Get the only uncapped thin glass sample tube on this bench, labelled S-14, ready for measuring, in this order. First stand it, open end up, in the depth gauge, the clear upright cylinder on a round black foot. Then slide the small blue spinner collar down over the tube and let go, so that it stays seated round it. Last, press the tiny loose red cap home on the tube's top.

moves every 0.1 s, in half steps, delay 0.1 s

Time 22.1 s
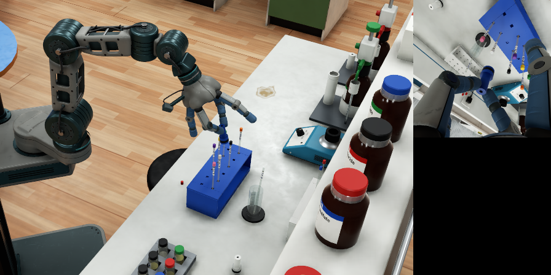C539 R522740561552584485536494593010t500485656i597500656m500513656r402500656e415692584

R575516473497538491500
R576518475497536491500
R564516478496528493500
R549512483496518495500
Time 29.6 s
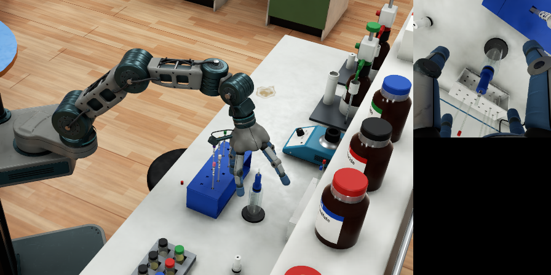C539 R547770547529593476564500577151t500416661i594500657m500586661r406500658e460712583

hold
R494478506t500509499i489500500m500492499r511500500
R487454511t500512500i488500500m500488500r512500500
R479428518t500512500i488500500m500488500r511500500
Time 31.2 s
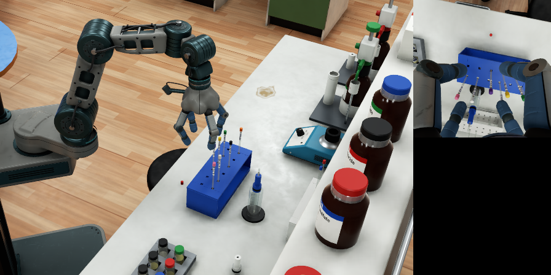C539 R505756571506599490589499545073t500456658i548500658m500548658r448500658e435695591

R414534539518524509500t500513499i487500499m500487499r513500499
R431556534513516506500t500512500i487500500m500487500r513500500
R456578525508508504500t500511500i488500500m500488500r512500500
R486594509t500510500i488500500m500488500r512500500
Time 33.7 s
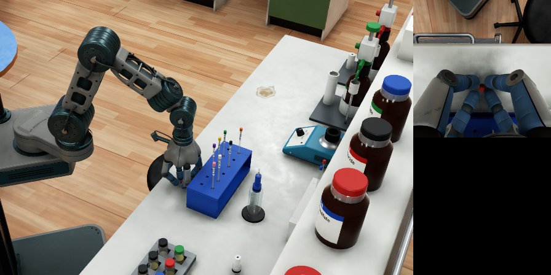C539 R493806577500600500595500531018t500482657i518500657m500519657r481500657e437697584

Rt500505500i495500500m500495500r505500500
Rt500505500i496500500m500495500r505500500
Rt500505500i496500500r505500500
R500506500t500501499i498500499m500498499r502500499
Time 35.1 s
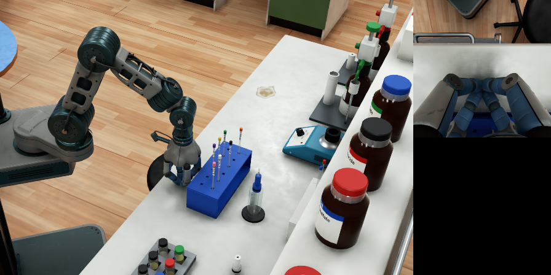C539 R493806577500600500595500531004t500489657i512500657m500512657r488500657e436697584

R500416500
R500398500
R502392499500500500500
R509390495498498494500e460492501
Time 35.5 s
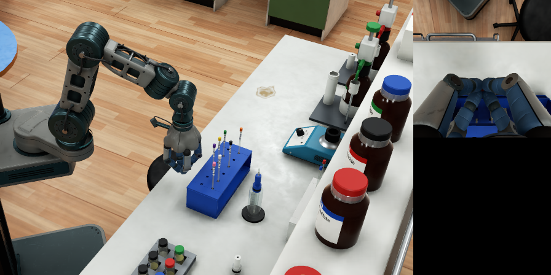C539 R493790576500600500595500531004t500489657i512500657m500512657r488500657e428694585

R517392488494498489500e464494499
R532400475490496482500
R551412464487494475500
R567432454485492469500
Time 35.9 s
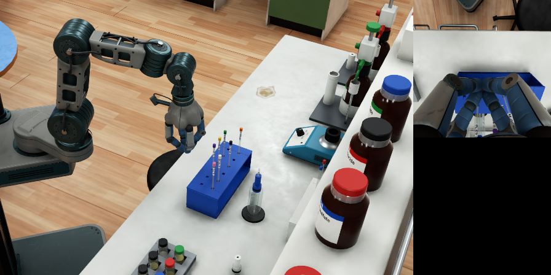C539 R497767573508600496594493533004t500489657i512500657m500512657r488500657e421692586

R576448445485494467500
R582462443484494465500
R588472443486492465500
R594488446486492465500
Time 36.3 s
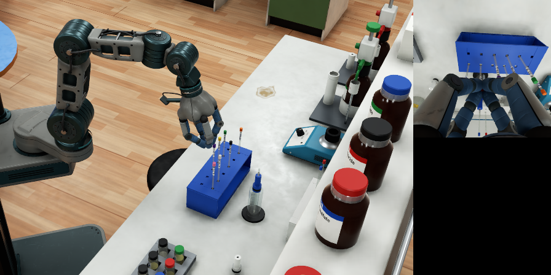C539 R510756564528595488590479538004t500489657i512500657m500512657r488500657e422693585

R595504449487494468500
R594518458490496476500
R585526465494496483500
R565528474496498489500
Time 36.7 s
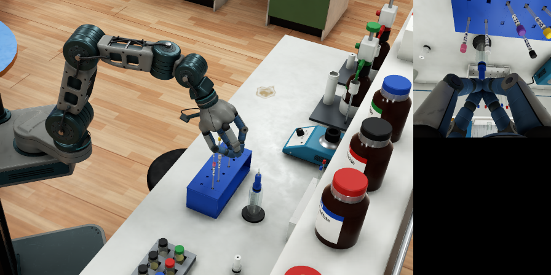C539 R532755552550585481581463545004t500489657i512500657m500512657r488500657e430695581

R543522484
R521510493
R508504497
hold
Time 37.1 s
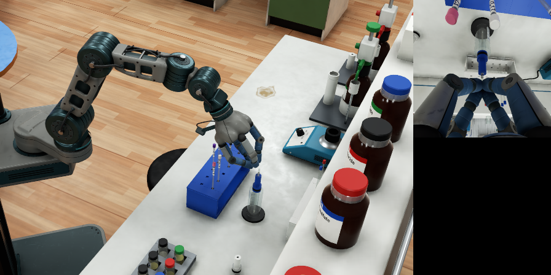C539 R542759548554582480579460547004t500489657i512500657m500512657r488500657e438698579

hold
hold
R504504501
R508508499
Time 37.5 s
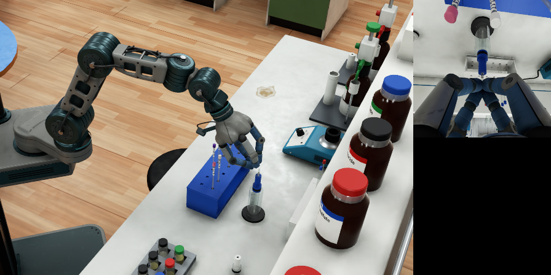C539 R543759548554582480578459547004t500489657i512500657m500512657r488500657e438698579

R508508499
R506506498
R506502498
R506500498
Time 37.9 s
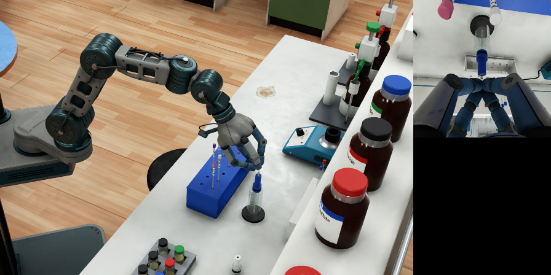C539 R544761548554582480578459547004t500489657i512500657m500512657r488500657e440699579

R508500497
R506500498
R504500499
hold
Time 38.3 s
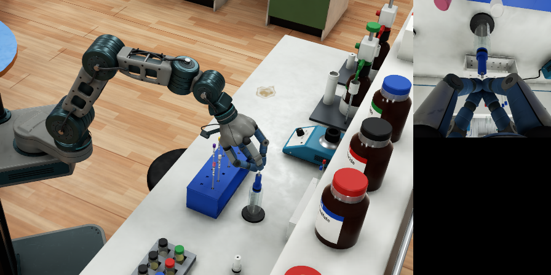C539 R546761547554582480578459547004t500489657i512500657m500512657r488500657e441699578

hold
R502498499503500509500
R506498498508500518500
R508498497509500520500
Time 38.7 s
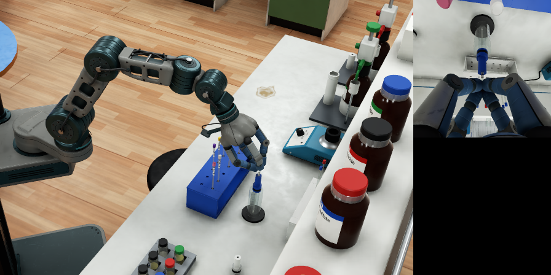C539 R546760547551584482580462546004t500489657i512500657m500512657r488500657e442700578

R508498497507500521500
R506498498507500521500
R508500499508500523500
R507500496508500523500
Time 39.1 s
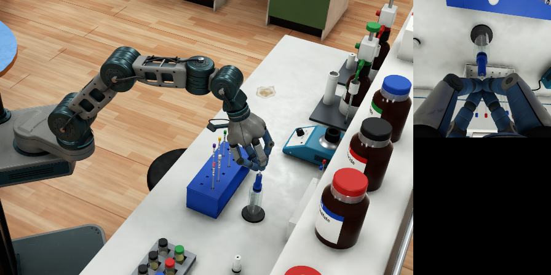C539 R547760547537592487585472544004t500489657i512500657m500512657r488500657e453707576

R508500497506500519500
R504500499504500511500
R501502502
R496500501
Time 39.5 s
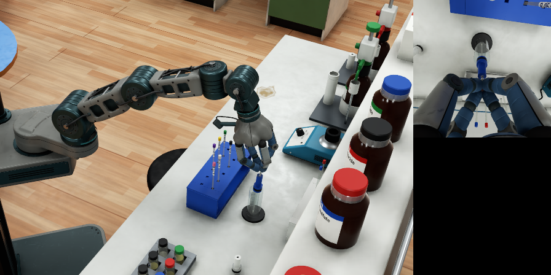C539 R548761546526596491588480543004t500489657i512500657m500512657r488500657e466720575

R494500500
R494500502
R494500502
hold
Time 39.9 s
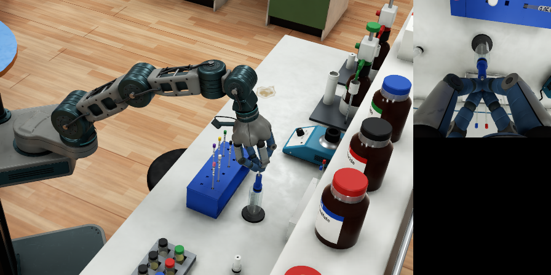C539 R547761547526596491588480543004t500489657i512500657m500512657r488500657e464718575

hold
hold
hold
Rt500503498i494501497m500493496r506501497
Rt500501499i498500499m500498499r502500499
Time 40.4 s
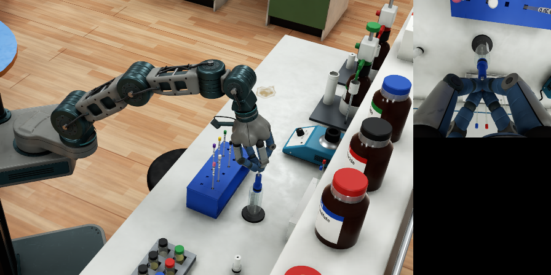C539 R546761547526596491588480543004t500489657i512500657m500512657r488500657e463717575

Rt500499500i501500500m500501500r499500500
Rt500497500i503500500m500503500r497500500
Rt500497500i503500500m500503500r497500500
hold
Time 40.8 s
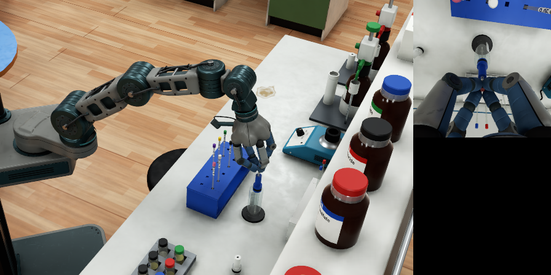C539 R546761547526596491588480543009t500487657i514500657m500515657r486500657e463717575

Rt500498500m500501500
Ri501500500
Rt500498500
R500496500i501500500r499500500
R500494500
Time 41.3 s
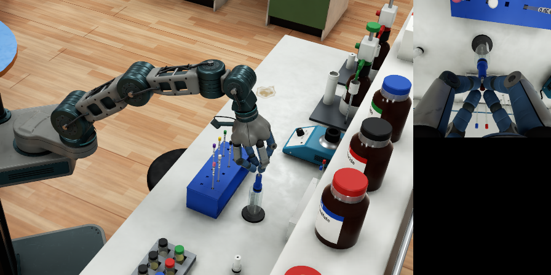C539 R546761547526596491588480543013t500484657i516500657m500516657r484500657e463717575

R500490500
R500486500
R502482499
R503486501
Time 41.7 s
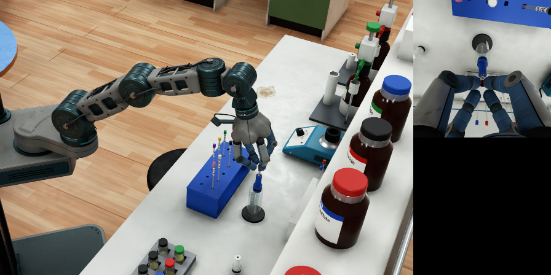C539 R546759547526596491588480543014t500483657i516500657m500516657r484500657e464718575

R500492500
hold
hold
hold
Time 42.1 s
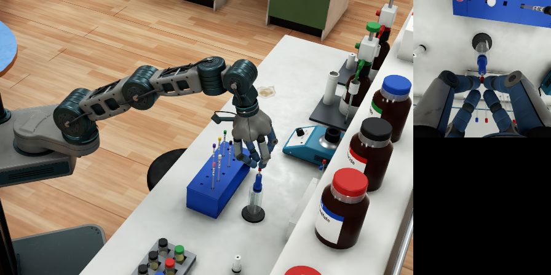C539 R546757547526596491588480543014t500483657i516500657m500516657r484500657e467721576

hold
Rt500504500i496500500m500496500r505500500
hold
Ri496500500m500496500
Rt500504500i495500500m500495500r505500500
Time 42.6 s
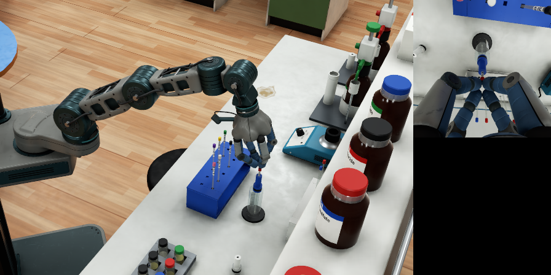C539 R546757547526596491588480543007t500487657i513500657m500513657r487500657e466721576

Rt500504500i495500500m500495500r505500500
Rt500504500i495500500m500495500r505500500
R500502500t500505500i494500499m500494499r506500499
R500508500t500503499i496500498m500496498r504500498
R501514502t500506498i491500496m500491496r509500496
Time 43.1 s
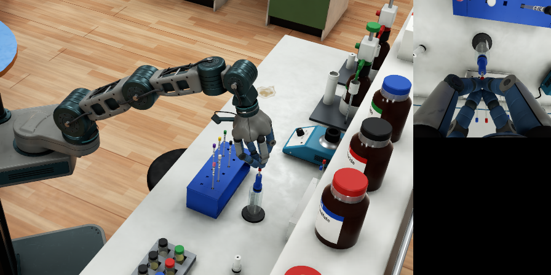C539 R546757547526596491588480543004t500489659i511500659m500511659r489500659e466720576

R503514501t500506497r510500496
R504514501i491500496m500491496
R503514501r509500496
R500514500
